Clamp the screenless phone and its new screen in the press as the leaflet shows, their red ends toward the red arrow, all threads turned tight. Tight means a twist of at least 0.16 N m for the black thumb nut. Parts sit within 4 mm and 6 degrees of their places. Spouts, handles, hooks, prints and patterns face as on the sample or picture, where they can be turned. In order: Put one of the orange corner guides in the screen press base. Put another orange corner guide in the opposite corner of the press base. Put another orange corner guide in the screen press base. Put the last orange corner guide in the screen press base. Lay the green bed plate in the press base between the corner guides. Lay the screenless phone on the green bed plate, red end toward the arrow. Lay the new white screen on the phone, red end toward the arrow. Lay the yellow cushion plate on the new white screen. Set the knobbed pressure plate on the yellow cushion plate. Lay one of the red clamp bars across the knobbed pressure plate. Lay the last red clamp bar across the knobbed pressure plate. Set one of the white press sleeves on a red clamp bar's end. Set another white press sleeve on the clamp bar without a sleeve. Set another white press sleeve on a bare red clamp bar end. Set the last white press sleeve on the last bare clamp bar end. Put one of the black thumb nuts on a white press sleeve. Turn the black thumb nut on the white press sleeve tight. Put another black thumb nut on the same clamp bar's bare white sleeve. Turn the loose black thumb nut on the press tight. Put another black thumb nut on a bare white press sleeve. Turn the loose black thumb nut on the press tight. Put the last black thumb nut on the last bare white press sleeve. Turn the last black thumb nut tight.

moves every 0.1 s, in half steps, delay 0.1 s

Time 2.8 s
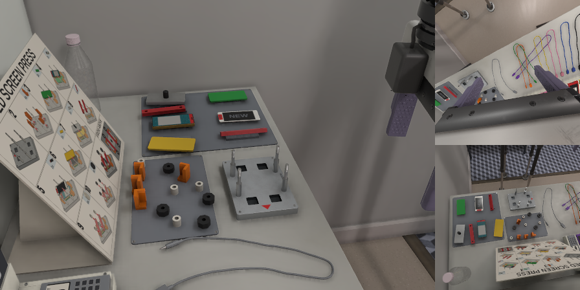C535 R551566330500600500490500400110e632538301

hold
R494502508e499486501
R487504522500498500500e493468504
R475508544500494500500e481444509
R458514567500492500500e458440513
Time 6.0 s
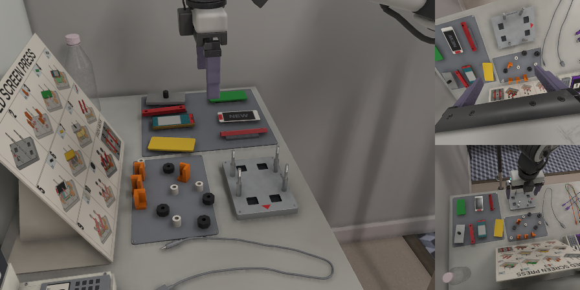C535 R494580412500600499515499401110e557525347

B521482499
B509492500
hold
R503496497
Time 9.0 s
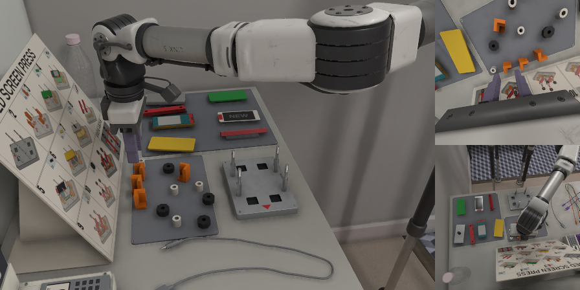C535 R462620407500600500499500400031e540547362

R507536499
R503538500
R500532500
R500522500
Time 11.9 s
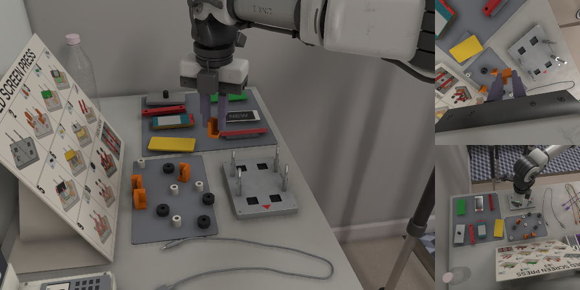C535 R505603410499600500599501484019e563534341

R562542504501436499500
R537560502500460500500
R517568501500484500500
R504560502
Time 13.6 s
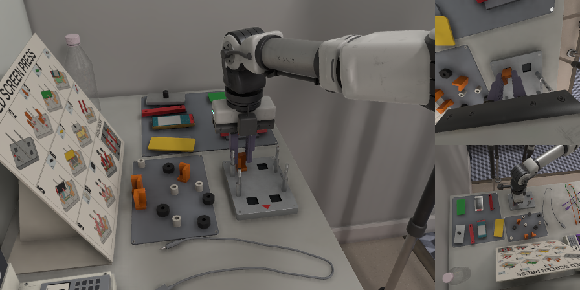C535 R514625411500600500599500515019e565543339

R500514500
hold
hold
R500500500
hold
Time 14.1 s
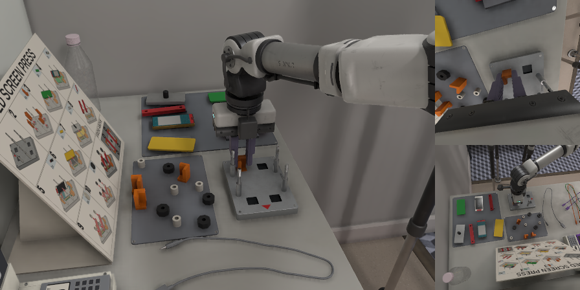C535 R514626411500600500599500515019e565544339

hold
hold
R500500500500500500511
hold
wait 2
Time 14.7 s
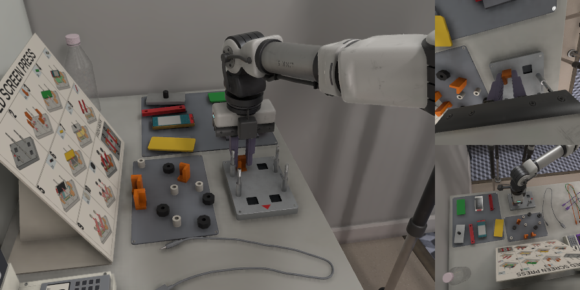C535 R514626411500600500599500515029e565544339

R500496500
R500482500
R500460497
R499430499
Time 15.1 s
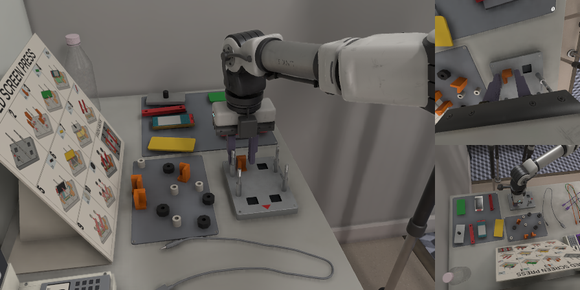C535 R514624411500600500599500515030e565541339

R487416498500506500504
R458426495500522500500
R428456489500536500500
R410496486500546500500
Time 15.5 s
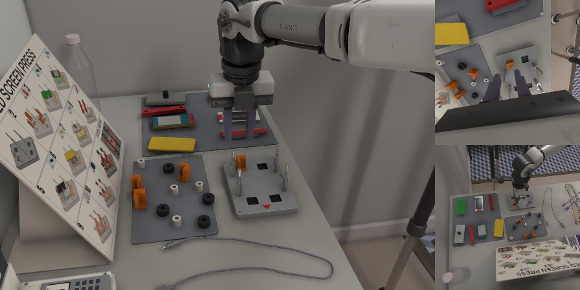C535 R508608410499600500600501504034e564534340

R407528486500550500500
R414544488500546500500
R430546490500538500500
R454542493500524500500
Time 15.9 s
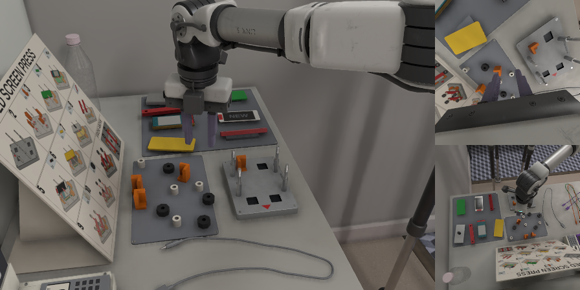C535 R488615406500600500595500468034e555540346

R475534496499512501500
R492520499
R499508499
R500504500500500500500
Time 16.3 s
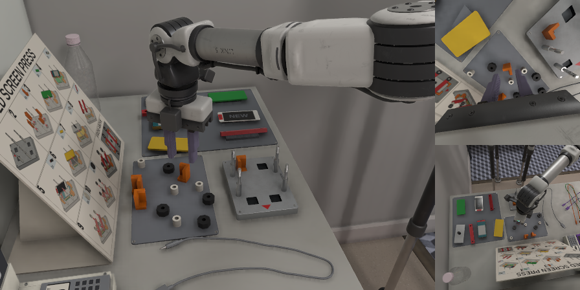C535 R485620406500600500593500463034e553542348

hold
hold
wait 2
R500510500
R500520500500502500500
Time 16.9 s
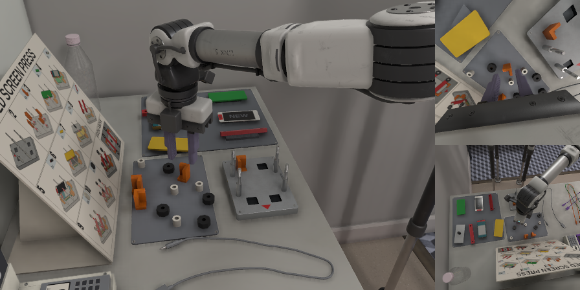C535 R485620406500600500593500463034e553543348

R500530500
R500532500
R501526501
R500518500
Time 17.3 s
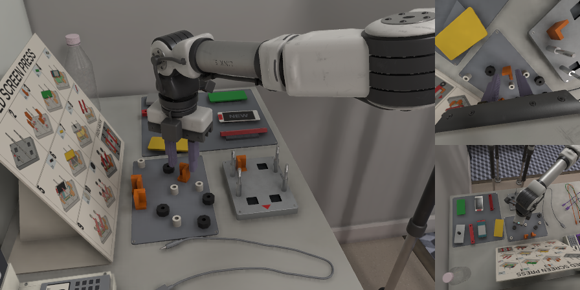C535 R485626406500600500593500462034e552546349

hold
R500502500
hold
R500500500500500500480
hold
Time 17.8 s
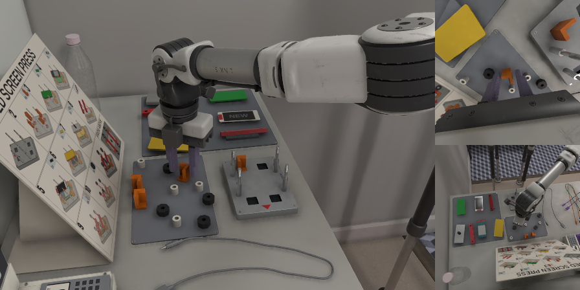C535 R485628406500600500593500462034e552547349

hold
hold
hold
hold
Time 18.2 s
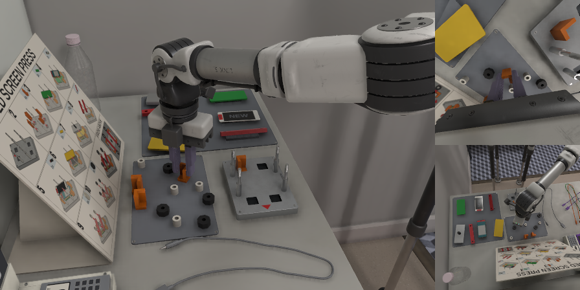C535 R485628406500600500593500462019e552547349

R500500500500500500492
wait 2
R500484500
R501466499
R507438496500506500500e512472489
R520418493500514500500e522466480
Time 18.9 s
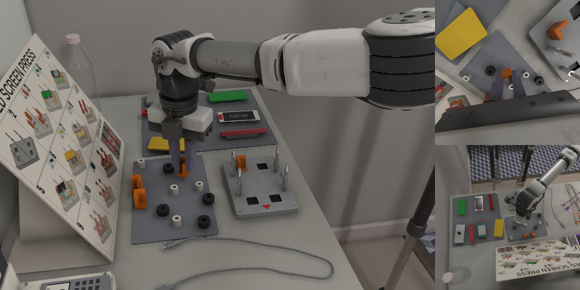C535 R486621406500600500592500461019e553543348

R547422480500532500500e543462464
R573440470500548500500e562462453
R590464463501560499500
R597476459500566497500
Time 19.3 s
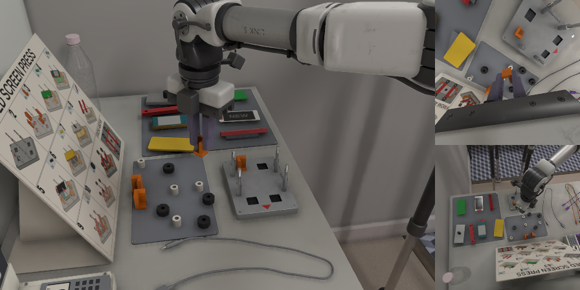C535 R499607400499600500575501434019e566536339

R599490458500568497500
R597500459499566499500
R590514463500562500500
R581530468501556499500
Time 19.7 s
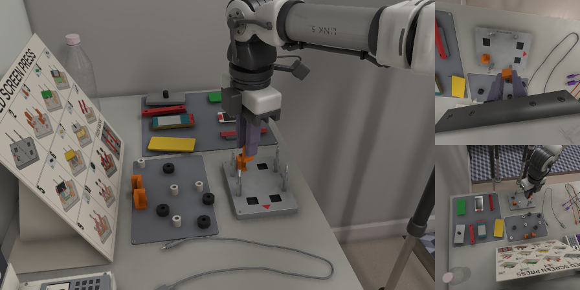C535 R519607392499600500536500407019e585534330

R561548475500542497500
R539560484499526499500
R517556493500512500500
R506544498
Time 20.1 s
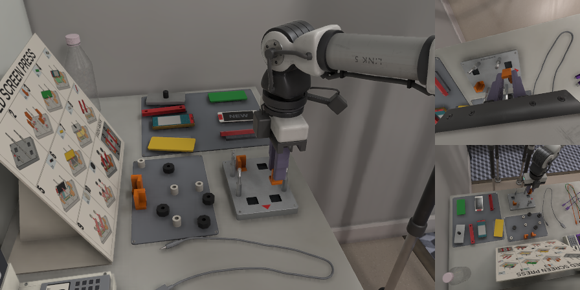C535 R529618388500600500515500401019e593539327

R500526500
R500512500
R500504500
R500502500
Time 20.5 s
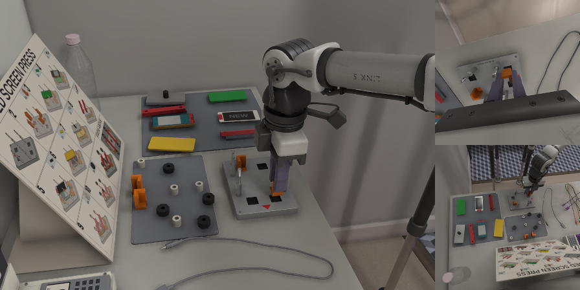C535 R529622388500600500515500401019e593541327

hold
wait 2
R499510499
R499518499e501518499
R499520499
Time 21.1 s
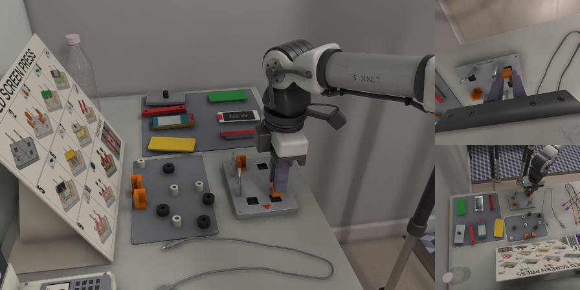C535 R529623388500600500515500401019e593542327

R499514499
R500514500
R500518500
hold
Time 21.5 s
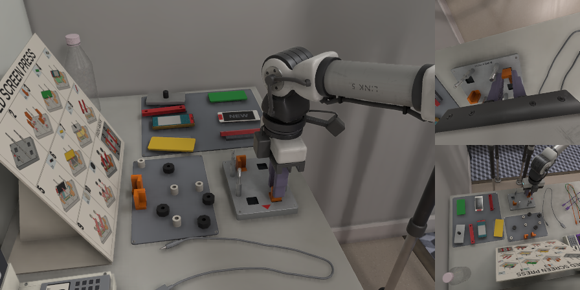C535 R529625388500600501515501401019e593544327

hold
R500510500
R500502500
R500494500
R500486500
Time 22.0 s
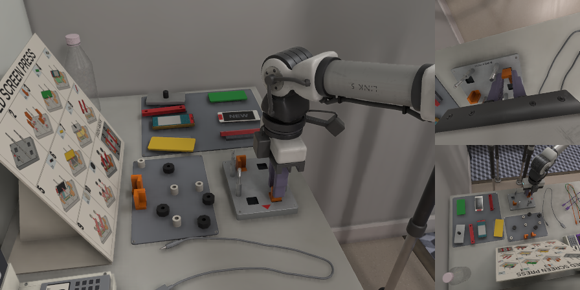C535 R529625388500600500515500401019e593543327

R501484499
R501490499
hold
hold
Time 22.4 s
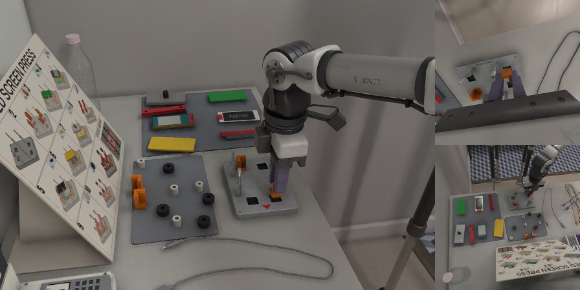C535 R529622388500600500515500401019e593542327

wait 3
R500508500
R500516500
R500518500
R500516500
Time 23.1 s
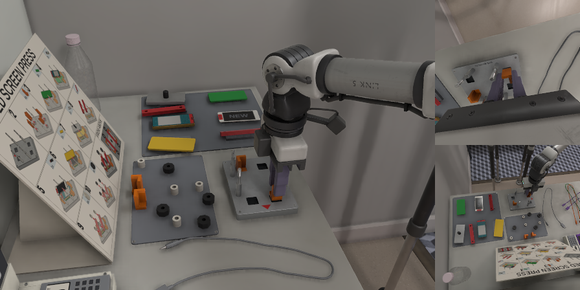C535 R529625388500600500515500401019e593543327

R500514500
R500512500
hold
hold
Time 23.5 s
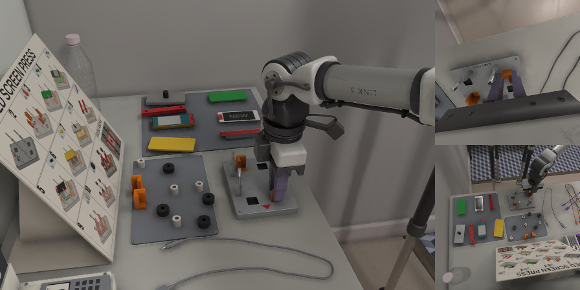C535 R529627388500600500515500401019e592544327

R500500500
hold
hold
hold
R500500500500500500511
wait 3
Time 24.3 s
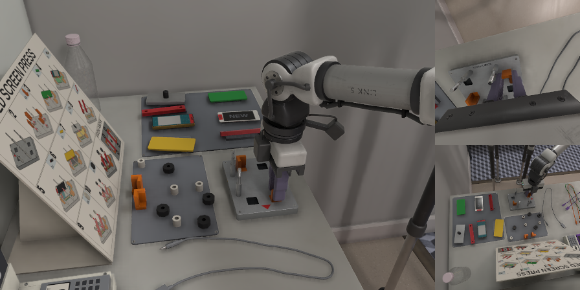C535 R529627388500600500515500401030e592544327

R500494500
R500482500
R494462500
R480434499500502500500
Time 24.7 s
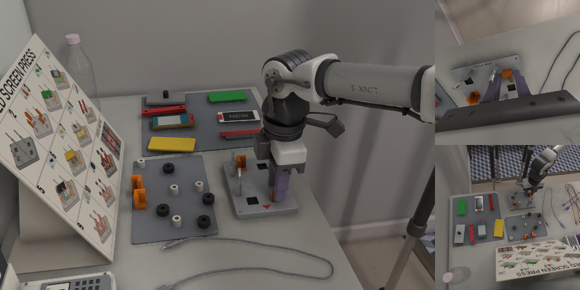C535 R529624388500600500515500401030e593541327

R457424500
R425444500
R398472499500502500500
R387492499
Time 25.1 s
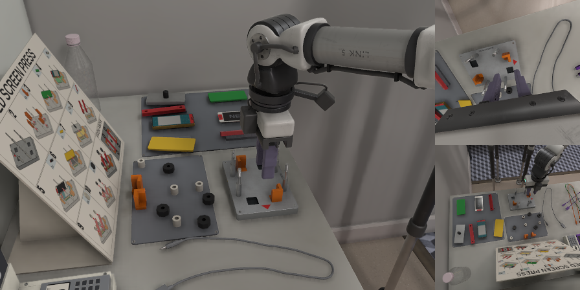C535 R517611388500600500514500401030e583536330

R387502499500502500500
R390510499
R391514498500502500500
R392518499
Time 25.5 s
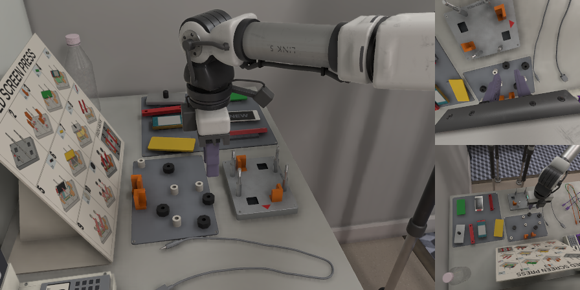C535 R490612387501600501512500401030e566539339

R397520498499502501500
R405522499
R421524498500502503500
R442528498
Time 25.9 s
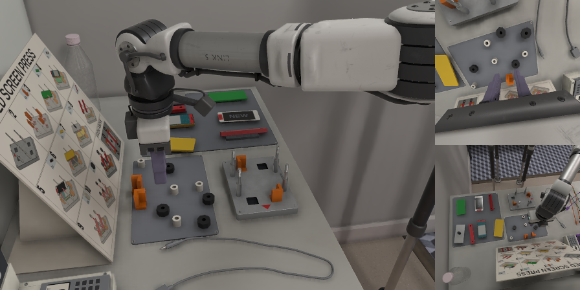C535 R472615387501600500511500401030e552543349

R466526498
R487518498
R496508498
hold
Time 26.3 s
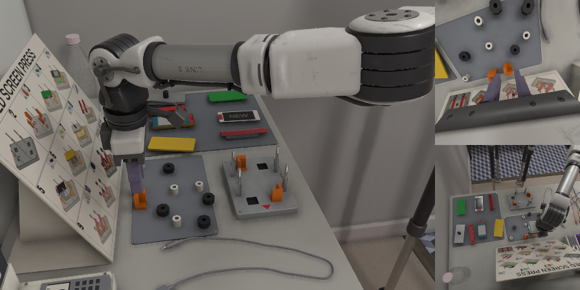C535 R466620387500600500511500401030e549546352

R500502500
hold
hold
hold
R501510499
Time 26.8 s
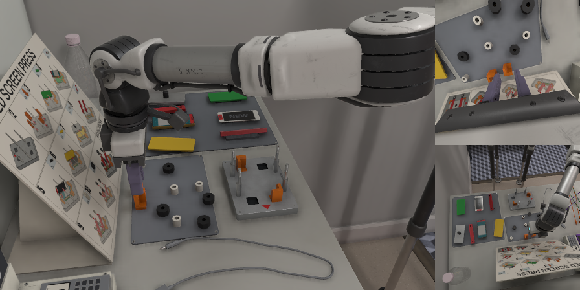C535 R466620386500600500511500401030e549546352

R501520499
R501530499
R500532500
R500528500
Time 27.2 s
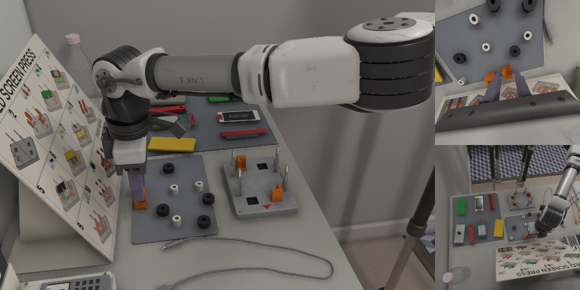C535 R466626386500600500511500401030e549549352

R500518500
R500508500
R500502500
R500500500500500500484
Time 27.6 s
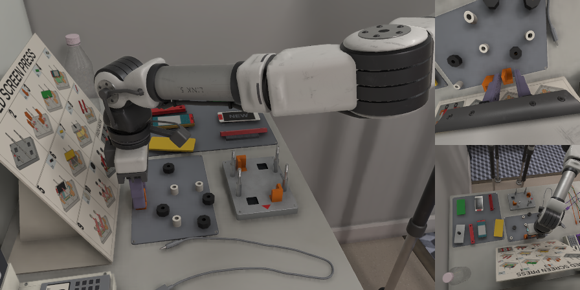C535 R466628386500600500511500401030e549550352

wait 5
R500500500500500500492
hold
hold
R504486499500496500500
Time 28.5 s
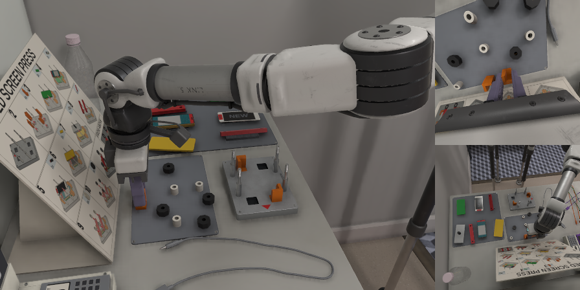C535 R466628386500600500511500401019e549550352

R513472499500490500500e511488488
R535452501500470500500e524480473
R558442499500448500500
R578440498500430500500
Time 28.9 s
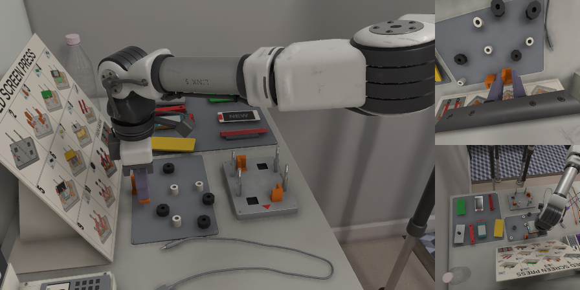C535 R473619386499600500532500405019e554545347

R589446498501420499500
R595452499500416497500
R595456499500414497500
R596460500500414497500
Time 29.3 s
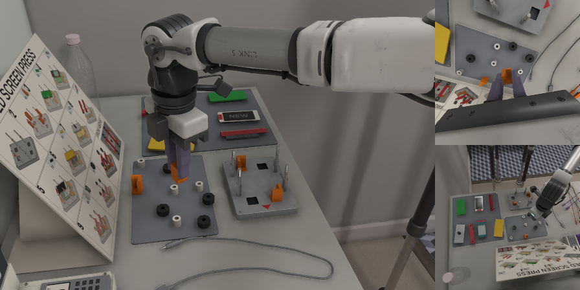C535 R490610386499600500575500433019e568537337

R595464499500414500500
R592474498500416500500
R588492500501422499500
R569522500501440499500
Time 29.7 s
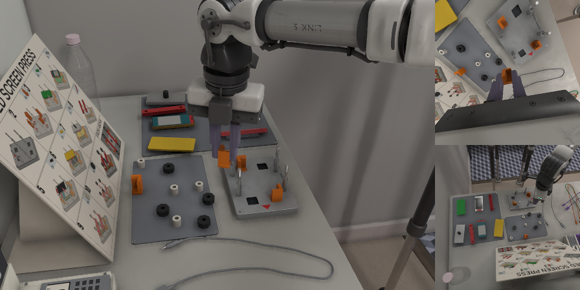C535 R509603386499600500599501489019e583530331

R545550500501460499500
R521566500500478497500
R506568500
R500556500
